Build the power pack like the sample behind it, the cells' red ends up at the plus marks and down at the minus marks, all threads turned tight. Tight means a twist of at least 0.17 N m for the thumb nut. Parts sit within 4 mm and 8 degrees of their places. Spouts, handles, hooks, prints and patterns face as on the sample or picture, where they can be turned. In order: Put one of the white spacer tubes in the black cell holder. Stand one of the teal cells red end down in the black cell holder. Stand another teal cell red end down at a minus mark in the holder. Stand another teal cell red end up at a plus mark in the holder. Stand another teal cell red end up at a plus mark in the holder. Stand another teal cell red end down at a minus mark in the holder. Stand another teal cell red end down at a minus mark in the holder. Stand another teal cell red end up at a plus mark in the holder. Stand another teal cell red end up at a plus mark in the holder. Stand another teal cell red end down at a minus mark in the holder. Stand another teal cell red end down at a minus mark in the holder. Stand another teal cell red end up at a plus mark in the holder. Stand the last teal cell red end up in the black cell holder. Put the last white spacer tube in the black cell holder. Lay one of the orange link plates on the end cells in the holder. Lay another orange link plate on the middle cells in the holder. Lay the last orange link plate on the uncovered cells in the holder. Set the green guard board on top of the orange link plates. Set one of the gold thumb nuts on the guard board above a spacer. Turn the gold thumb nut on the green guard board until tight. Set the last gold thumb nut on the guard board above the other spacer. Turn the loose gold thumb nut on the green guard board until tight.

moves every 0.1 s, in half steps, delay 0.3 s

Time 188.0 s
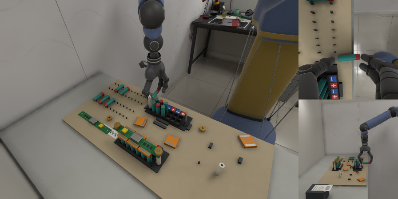C543 R501626401501600502566498575072t500450676i515546678m485545678e503497498

R503488500
hold
hold
hold
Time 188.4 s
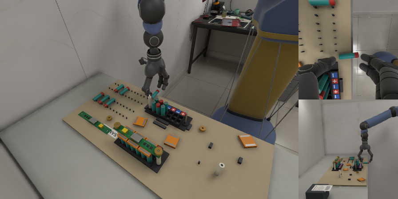C543 R502621401501600502566498575070t500453676i515545678m485545678e503496500

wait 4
R502496503496504501500t500508500i500492500m500492500
R504494505492508503500t500512500i500488500m500488500
R504494509488514504500t500512500i500488500m500488500
R505494511482520506500t500512500i500488500m500488500
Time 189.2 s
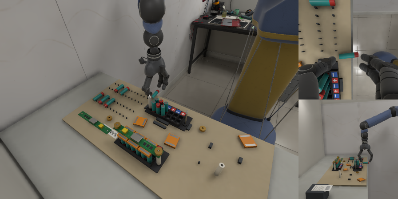C543 R502621401501600502566498575069t500453676i515545678m485545678e503496500

R507494512478524506500t500511500i500489500m500489500
R506494515475526506500t500503499i500498499m500497499
R506496515475526506500t500502500i500498500m500497500
R506496515474526509500t500502500i500498500m500498500
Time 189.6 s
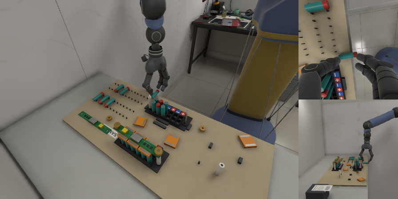C543 R502621403497600491575508566039t500468676i515531678m485530678e505499510

R507496512474526509500t500506499i500495499m500495499
R508494514475526506500t500499500i500499500m500499500
R508494514475526506500t500503499i500497499m500497499
R508498514472526506500t500500501i500499501m500500501
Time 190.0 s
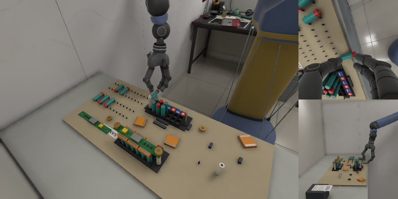C543 R503620405486595472586525544029t500474676i515526678m485525678e511505532

R508500514471524504500t500502500i500499500m500498500e542530578
R508500514471524501500t500505499i500496499m500496499e540526575
R505502514469522498500t500499500i500500501m500501500e541516574
R505504514468520496500t500498501i500501501e545514571
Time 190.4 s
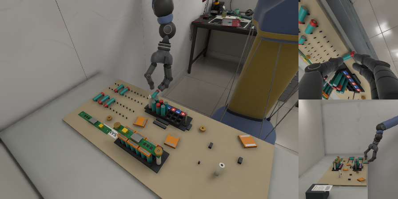C543 R503620408477589460591534524026t500475676i515524678m485524678e516508543

R506506515468518496500e544514567
R507504512466518498500
R508506514466520498500e531498542
R507504512466520498500e520490527
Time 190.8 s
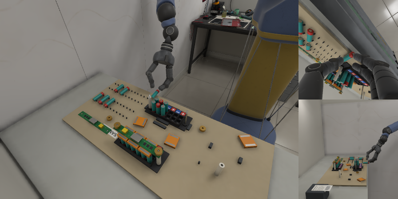C543 R504620410471579446594535500026t500475676i515524678m485523678e524513558

R507506512467518499500e508488511
R507508512466518498500e495480496
R507508512466518495500e485482479
R507508510465516496500e473490463
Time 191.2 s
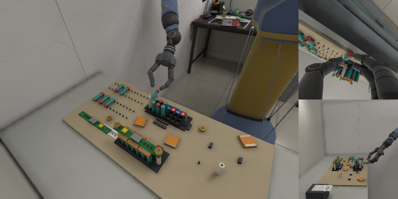C543 R505622413462563433592530475027t500474677i515524678m485524678e530512567

R506506505465512496500e467496452
R504510505465510493500
R504508502464508491500
R506510501464508491500
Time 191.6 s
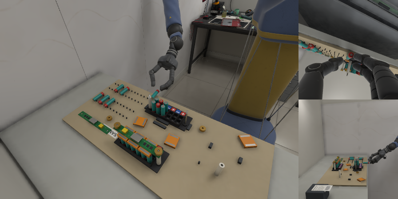C543 R506623414456550425590519460027t500474677i515524678m485524678e527509563

R506510501464508491500
R504510499463508493500
R504510499463508493500
R503510498465510493500
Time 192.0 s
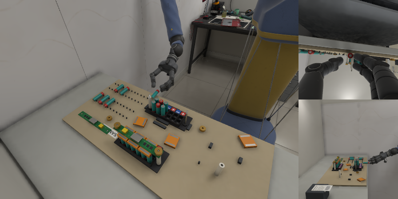C543 R505625415453530417587499451027t500474677i515524678m485524678e518513547

R505508496474508494500
R505504494480504497500
R502500493484502499500e495538466
R502502493487504499500e501536487
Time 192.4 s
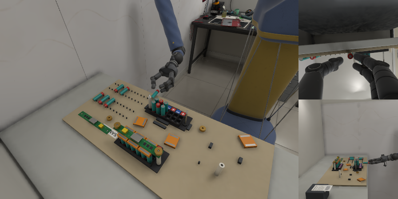C543 R505627415450515415584483448027t500474677i515524678m485524678e511521531

R501502494488504497500e507536502
R499500491488502497500e509536506
R496500491488500497500e509532506
R496500491490500497500e507526502
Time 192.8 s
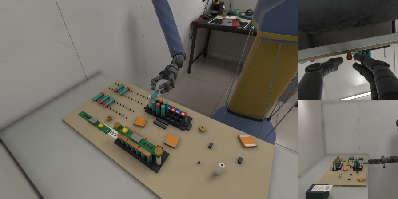C543 R505627414448506415582475448027t500474677i515524678m485524678e510529524

R497498492494500499500e504516502
Re503510500
hold
hold
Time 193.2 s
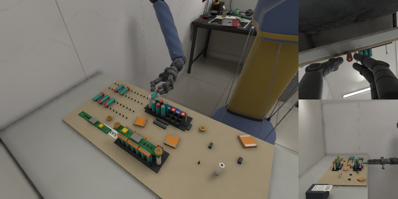C543 R503628411448501415581469450027t500474677i515524678m485524678e512535525

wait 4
Rt500505500i500495500m500495500
hold
Rt500505500i500494500m500495500
Rt500505500i500494500m500495500
Rt500505500i500494500m500495500
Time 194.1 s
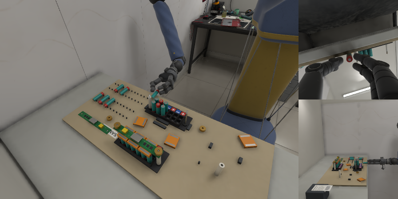C543 R503628411448500415581469451023t500477677i515522678m485522678e512536525

Rt500505500i500494500m500495500
Rt500500499i500499499m500495500
Rt500499500m500495500
Rm500495500
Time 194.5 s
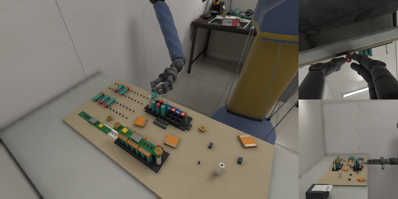C543 R503628411448500415581469451013t500482677i515517679m485517678e512536525

Rm500495500
Rt500502499m500499499
Rt500506498i500496499m500498499
Rt500509497i500493498m500496498
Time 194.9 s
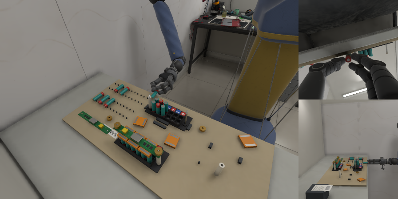C543 R503628411448500415581469451010t500481677i515517678m485511678e512536525

Rt500510496i500492497m500495498
Rt500508497i500491497
Ri500490496
R503494500m500498499
